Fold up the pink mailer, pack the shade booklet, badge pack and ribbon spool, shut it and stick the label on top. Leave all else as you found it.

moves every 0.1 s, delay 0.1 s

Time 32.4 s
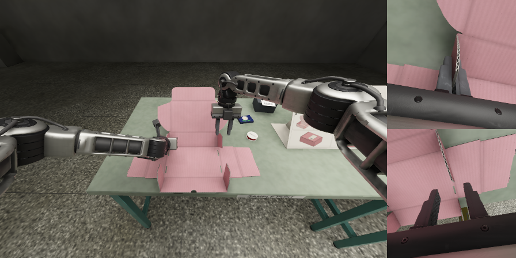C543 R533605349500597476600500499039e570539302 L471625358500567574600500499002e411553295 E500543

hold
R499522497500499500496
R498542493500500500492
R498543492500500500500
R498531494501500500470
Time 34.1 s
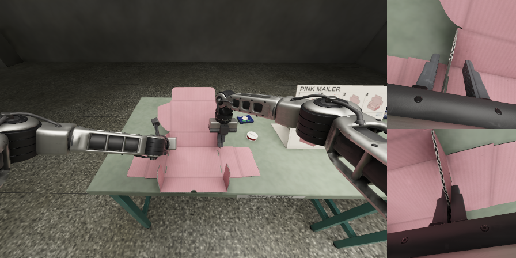C543 R532622346500597477600500499002e569548301 L471621353501573569600500499038e409550295 E500543

L499497446489500500500
L500503445490500500492
L500507446490499500500
L500509449491499500500e497504497
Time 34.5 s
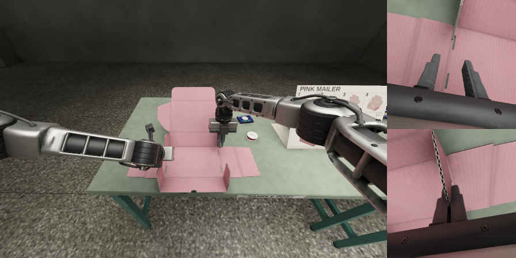C543 R532622347500597477600500499002e569548301 L470618330501583556600500499030e403547292 E500543

L501512455493500500500
L502515463495500500500
L502515470495500500500
L501512477496500500470
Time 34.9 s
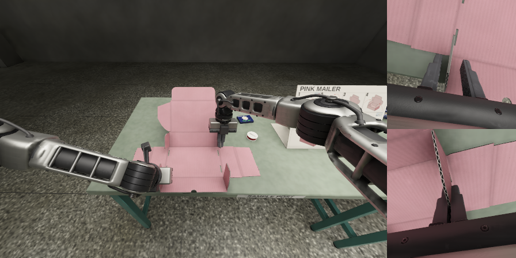C543 R532621346500597477600500499002e569547301 L470623310501588547600500499030e402551290 E500543

L501507488
hold
hold
R500505499500500500500 L500501501499500500500
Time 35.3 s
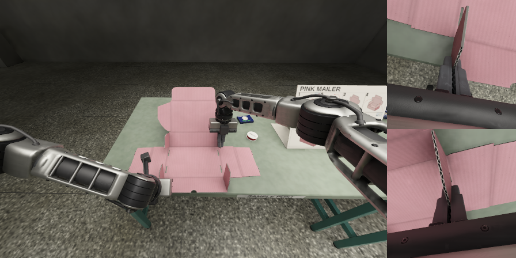C543 R532621346500597477600500499002e569547301 L470626304500589545600500499002e403554290 E500543

R500506498502501499500 L500499502495500500500
R499507497505501499500 L500498503490500500500
R499509496509502498500 L500496505485500500500
R499510495512503498500 L500495507481500500500
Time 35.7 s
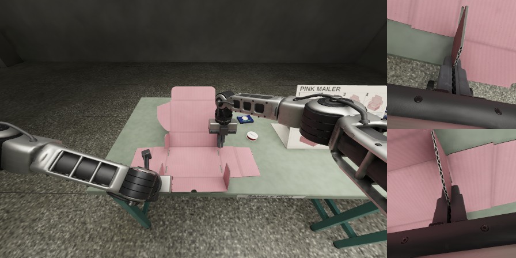C543 R532622346501598481600499498002e572547301 L470625304500592538600500499002e402551290 E500543

R498511495514504497500 L500495509479500500500
R498512496514505497500 L500496509478500500500
R498512496514506497500 L500496510478500500500
R498512496515506497500e505496499 L500497511478500500500
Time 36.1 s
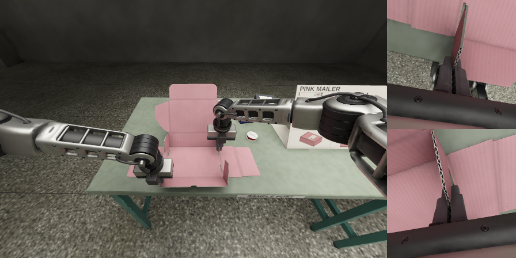C543 R530624344505600502599495490002e579544300 L470622307500600507600500499002e403545292 E500543

R498513497515505498500e502497500 L500498511479499500500
R499512497514504499500 L500499511480499500500
R499511497512504499500 L500500510480500500500
R499510498510504499500 L499501510481500500500
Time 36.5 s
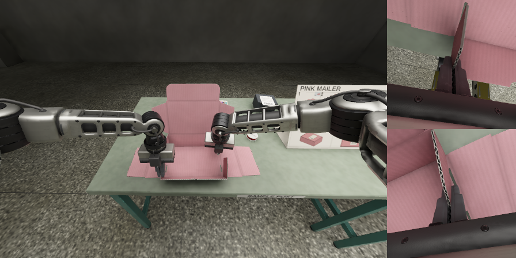C543 R529627343509597524598495482002e581542299 L471620311500598479600500499002e409545296 E500543

R500509499507503499500 L499502509483500500500
R501508499505501500500 L499503508485500500500
R501506499502500500500 L500503507486500501500
L500504506487501501500
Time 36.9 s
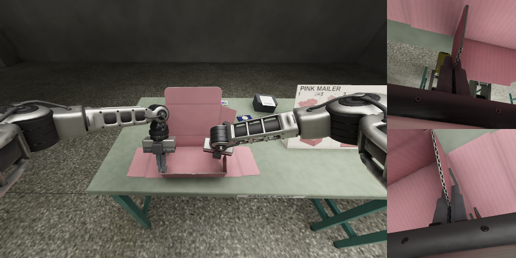C543 R528629342511591540597498477002e581544299 L471619315500586450600499500002e418549299 E500543

L500504505489504501500
L500504504491507501500
L500504504492507501500
R501505500499500500500 L500504503493505500500
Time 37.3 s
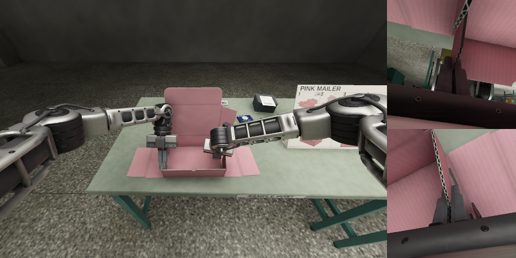C543 R528629342511591540597498477002e581544299 L471620318496576436600500494002e429553302 E500543

R501507499503500500500 L500504501496503500500
R501508499506500500500
R501509499506500500500
R501510499504500500500
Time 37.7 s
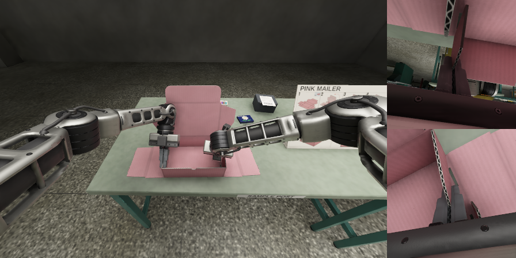C543 R528630342511588545597500477002e582545298 L471620319493572431599500489002e435554302 E500543

hold
hold
R501508500 L500504500499500500528
R501509500 L499502500501500500500
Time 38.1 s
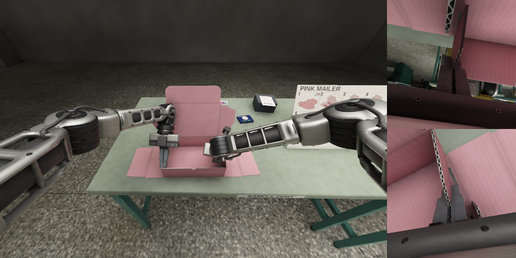C543 R528631342511586549597501476002e582546298 L471620319493572431599500489002e435554302 E500543

L498490501508498500500
L495476505517494500500
L488469509525492498500
L479469513529492496500
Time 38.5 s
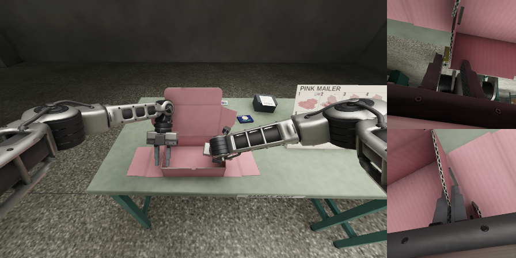C543 R528631341512586549597500476002e581546298 L471617319495578438600500491030e426549302 E500543

L467477519531493493500e437472470
L458486524531495491500
L452492526531497490500
L450497527531497489470
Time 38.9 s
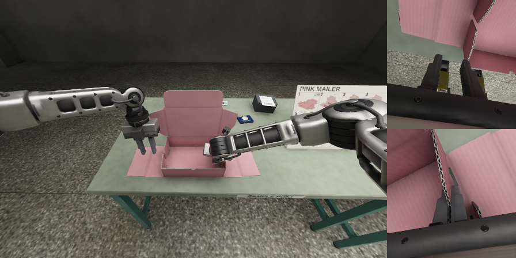C543 R528631342512586549597500476002e581547298 L457605327509598484600491502030e398538290 E500543

R502509500499499502500 L450506527530495488500
R502509500499499504500 L451516525528493488500
R502508500499500507500 L457526522525493488500
R501508500499500509500 L465535518520494489500
